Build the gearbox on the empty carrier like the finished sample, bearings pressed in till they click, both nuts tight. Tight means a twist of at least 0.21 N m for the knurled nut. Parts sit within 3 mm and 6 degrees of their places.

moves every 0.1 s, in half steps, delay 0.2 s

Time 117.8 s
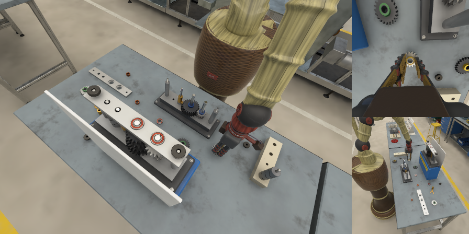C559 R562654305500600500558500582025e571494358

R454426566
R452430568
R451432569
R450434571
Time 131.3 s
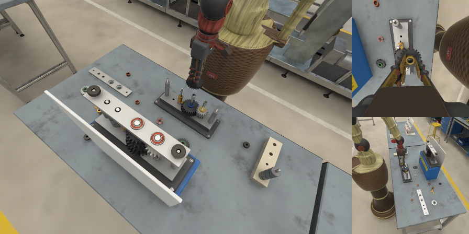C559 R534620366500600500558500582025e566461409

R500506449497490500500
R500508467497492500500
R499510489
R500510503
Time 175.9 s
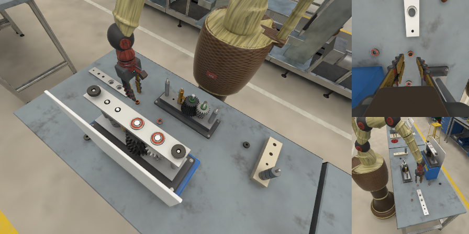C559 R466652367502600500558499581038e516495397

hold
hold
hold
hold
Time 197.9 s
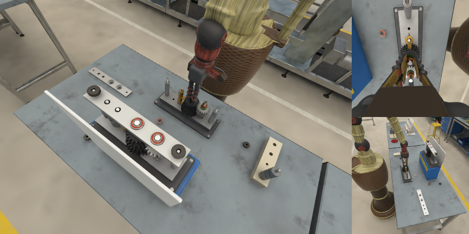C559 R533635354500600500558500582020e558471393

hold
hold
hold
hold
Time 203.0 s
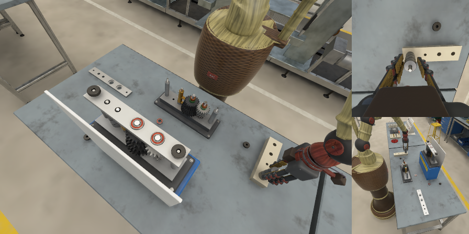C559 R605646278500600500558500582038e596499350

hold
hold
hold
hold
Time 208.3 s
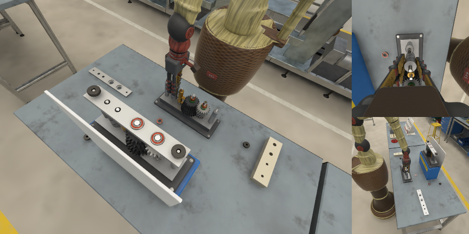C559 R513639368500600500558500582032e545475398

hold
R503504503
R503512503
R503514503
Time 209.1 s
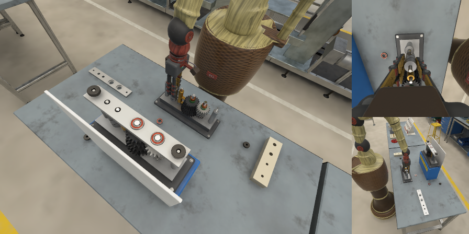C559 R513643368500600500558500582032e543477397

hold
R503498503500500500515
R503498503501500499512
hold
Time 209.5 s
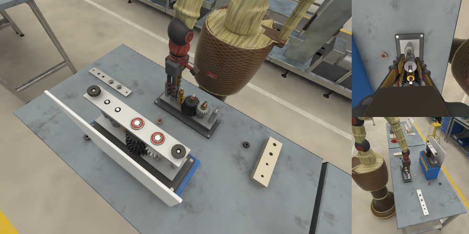C559 R513643368500600500558500582032e543477397

hold
hold
hold
hold
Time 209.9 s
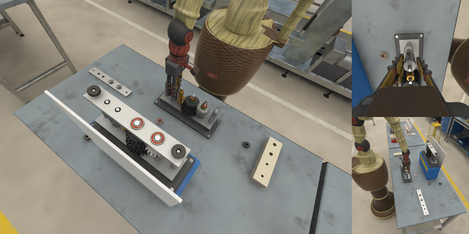C559 R513643368501600500558500582041e542477396

hold
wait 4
R499496501
hold
R500498500
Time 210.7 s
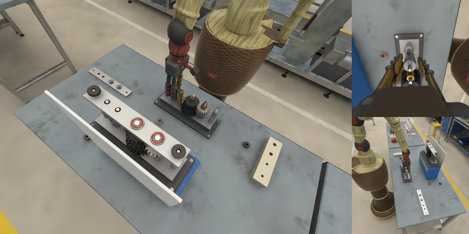C559 R513643368501600500558499582045e542477396

hold
hold
hold
R500470503
R500442503499500501521
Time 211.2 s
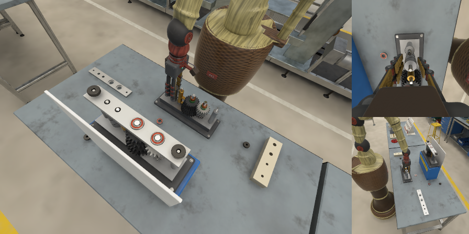C559 R513643368501600500558499582045e542478396

R494416503
R485412511
R449444521
R417488533
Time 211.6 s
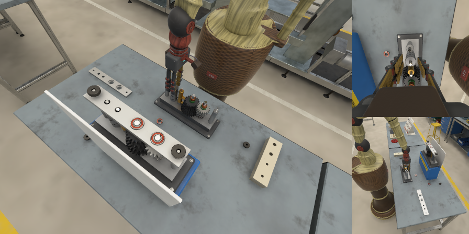C559 R512633368500600500558501582044e548471402

R396516538
R392522539501500499500
R397522542
R403522542
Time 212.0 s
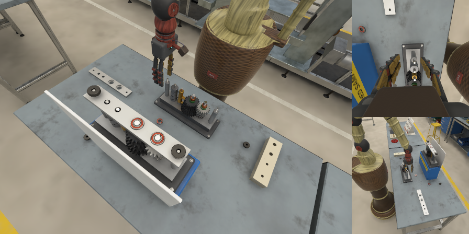C559 R497627374500600499558500582066e543470406

R403522542
R402524540
R402526540
R400526539
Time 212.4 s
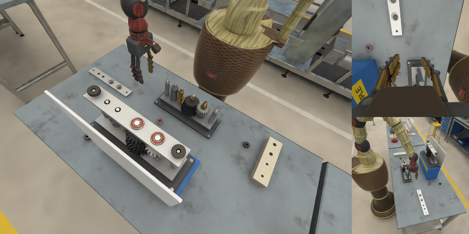C559 R476633382502600499558500582066e528477409

R400524539
R403524539
R403526539
R404530537
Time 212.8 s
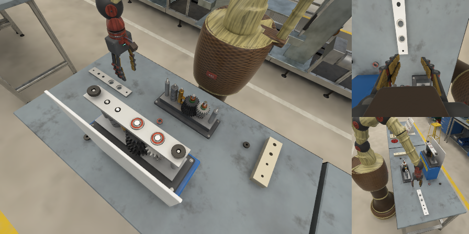C559 R454638390502600499558499582066e515487412

R408538536
R420544532
R445544523
R471538514
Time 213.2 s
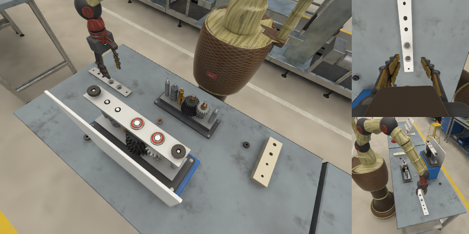C559 R433645397502600499558499582065e502499416

R492520506
R501504501
hold
hold
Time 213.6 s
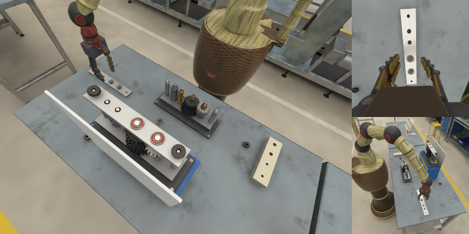C559 R425654400501600500558499582066e496508417

hold
hold
hold
R504496498
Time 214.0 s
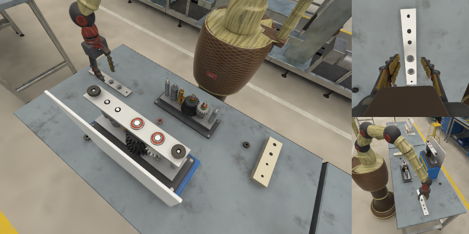C559 R425654400501600500558500582066e496508417

hold
hold
hold
R501516501
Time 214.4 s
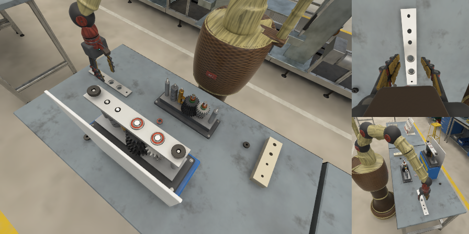C559 R425654400501600500558500582065e496508417

R503536503
R503548503
R500542500
R504534501
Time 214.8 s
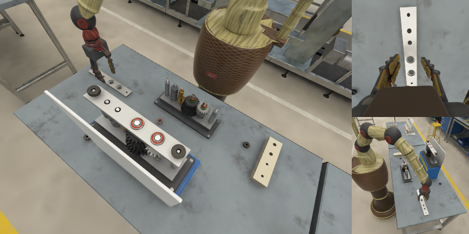C559 R425658400501600500558500582066e494511417

R504522501
R504508501
R503500500
hold
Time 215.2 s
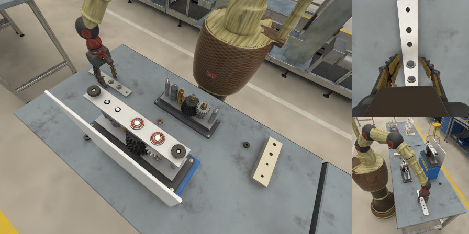C559 R425666400501600500558500582066e492517416

R501496501501500501460
R501496501501500501460
R503496500500500500460
hold
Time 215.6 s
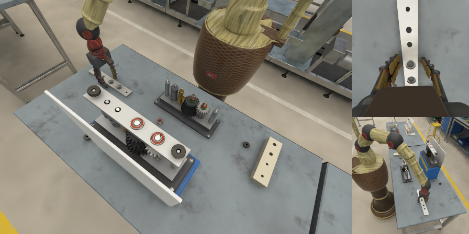C559 R425667400500600500558500582066e492518416

R503496500499500501460
R504496501499500501460
R504496501500500500460
R503496500500500500490
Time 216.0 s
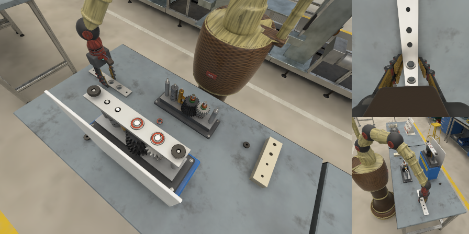C559 R425667400500600500558500582046e492517416

R503496500500500500490
R503496500500500500490
hold
hold
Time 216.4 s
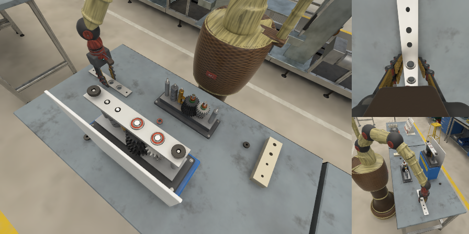C559 R425667400500600500558500582045e492517416

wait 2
R501468501
R504438501
R511406494
R532398486
R557408470
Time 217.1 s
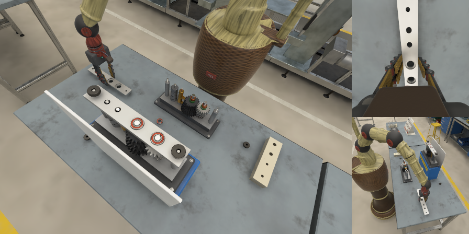C559 R425661400500600500558500582045e494513417

R581430458
R595450451
R596458447
R598466448
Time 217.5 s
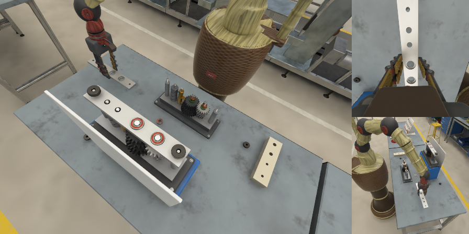C559 R436644395499600500558500582045e504497414

R598468448
R601470448
R601468448
R601470448
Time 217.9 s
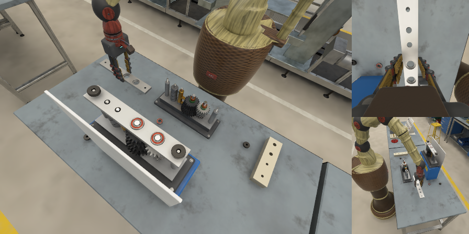C559 R456637384499600500558500582045e517486409

R601470448
R601468448
R599468447
R599470447
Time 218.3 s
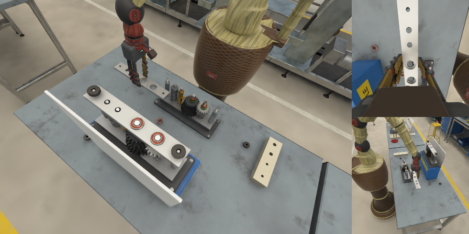C559 R477632373499600500558500582045e530478404

R601470448
R601470448
R599472447
R598476448
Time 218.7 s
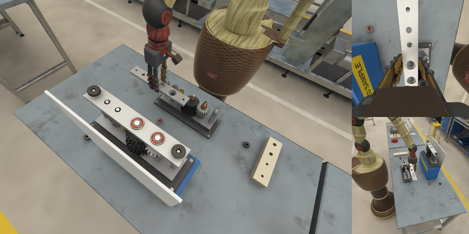C559 R498626362499600501558500582045e544471401

R592480451
R572490462
R550500475
R524502489
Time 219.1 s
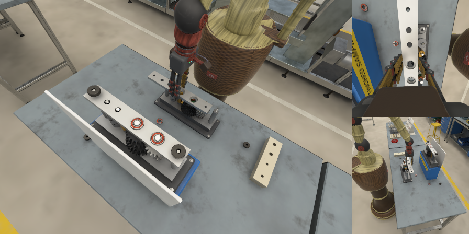C559 R518622351499600501558500582045e556467398

hold
hold
hold
hold
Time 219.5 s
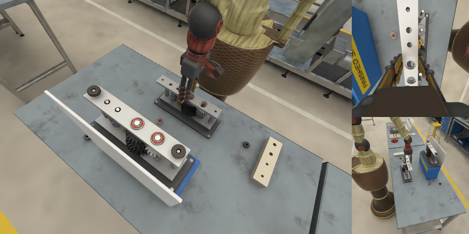C559 R525623348500600500558500582045e558467396

hold
R512496516
R523496534
R528498541
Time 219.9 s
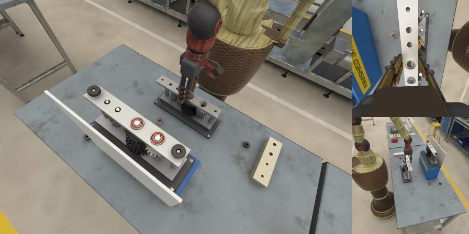C559 R525623348500600500558500582045e559467396

R523500537
R512504522
R503508508
R499508501
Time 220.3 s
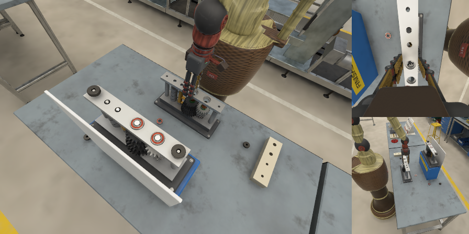C559 R530624354500600500558500582045e561465400

R499506501
R500502503
hold
hold
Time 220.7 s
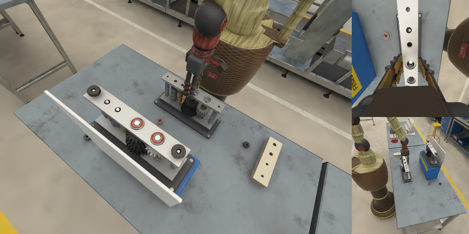C559 R530626355500600500558499582045e560466399

R500488500
R497474497
R488474484
R480484474
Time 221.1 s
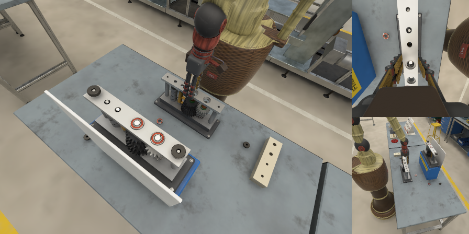C559 R530626355500600501558499582045e560466399

R474492469
R476496473
R485496484
hold
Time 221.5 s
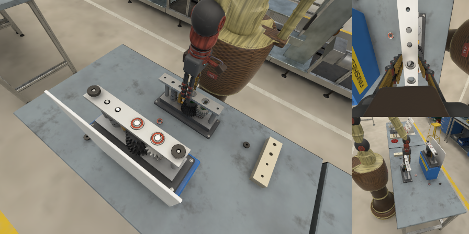C559 R527623350500600501558499582045e559466397

hold
hold
hold
hold
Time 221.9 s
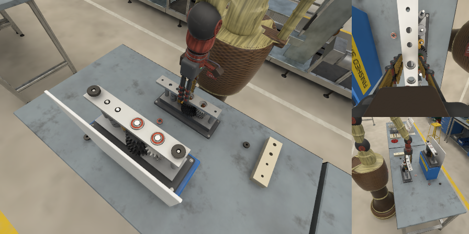C559 R525623348500600500558500582045e559467396

R496496502
R494494503
hold
R499494504
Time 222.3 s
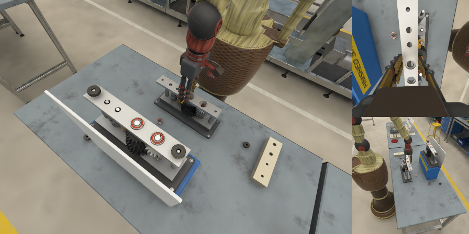C559 R525623347500600500558500582045e558467396

hold
hold
R512496519
R523496534
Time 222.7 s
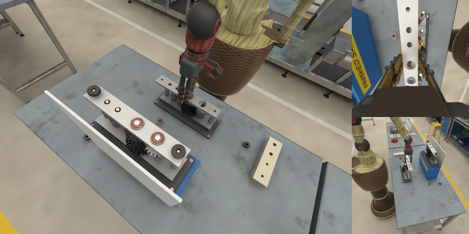C559 R525623348500600500558500582045e558467396

R528498541
R526500537
R515506522
R503508508
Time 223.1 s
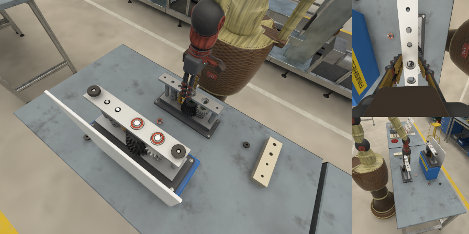C559 R528623353500600500558500582045e561466400

R499508501
R500506503
R502502504
hold
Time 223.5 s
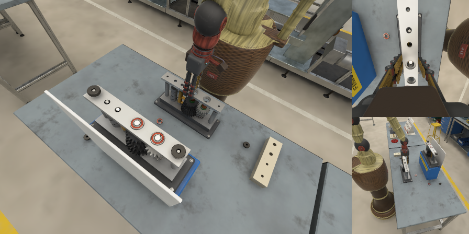C559 R530626355500600500558500582045e560466399

R499494504499500499500
hold
hold
R500496503
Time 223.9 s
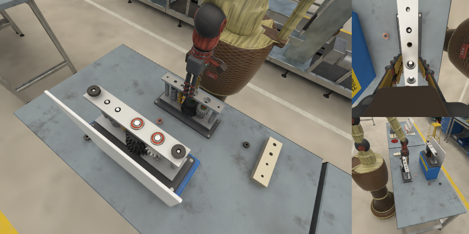C559 R530627355500600500558500582045e560467399

hold
R502496504
hold
R502494504
hold
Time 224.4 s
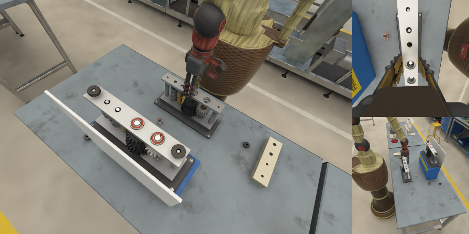C559 R530627355501600500558500582045e560467399

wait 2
R500498503
R500502503
R500506503
R500508503
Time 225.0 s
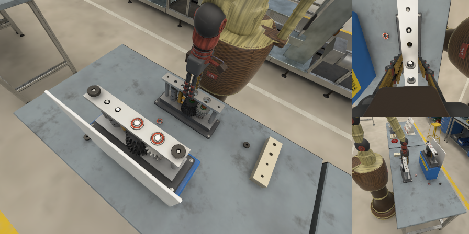C559 R531627356501600500558500582045e560467399

R500506503
R500506503
R500506503
R500506503
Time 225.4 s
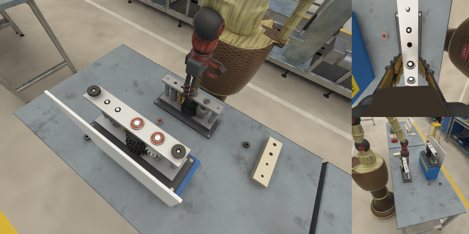C559 R531629356501600500558500582045e559468397

R500502503
hold
hold
hold
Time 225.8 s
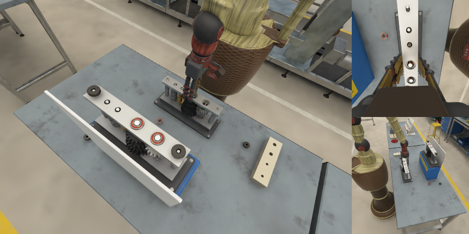C559 R531631356501600500558500582045e558469396

R500498503500500500514
R500498503500500500511
hold
hold
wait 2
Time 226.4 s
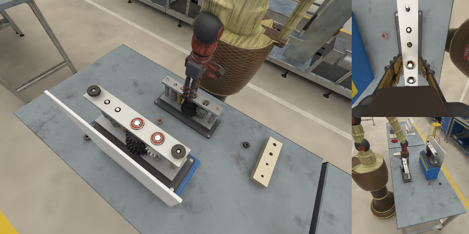C559 R531631356500600500558500582051e558470396

hold
hold
R500472503
R494450500500500500489
R464452489
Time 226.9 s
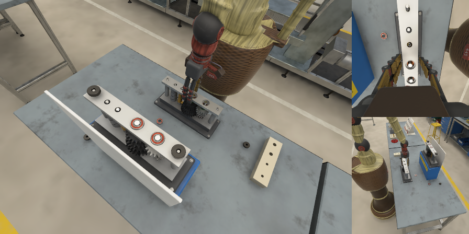C559 R531631356501600500558500582056e558470396

R434474478
R410498465
R406518461
R410536465
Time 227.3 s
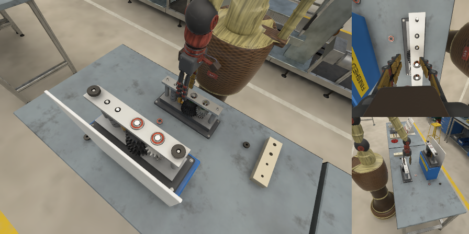C559 R522623352501600500558500582055e557467398

R421550471
R438568479
R455582484
R471590490
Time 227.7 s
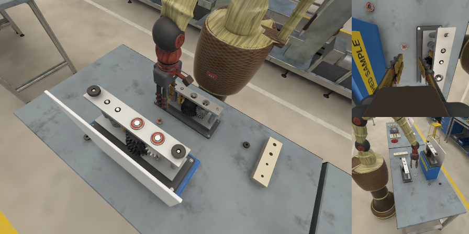C559 R503633344502600501558498582045e544476390

R483590495
R493572499
R500550500
R503524503
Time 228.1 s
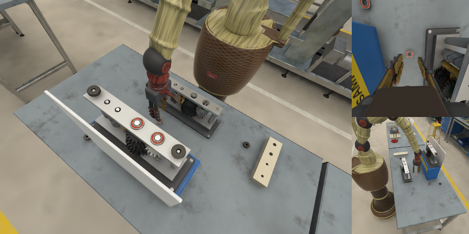C559 R497652341502600501558498581045e533491381

hold
hold
R501496501499500501500
hold
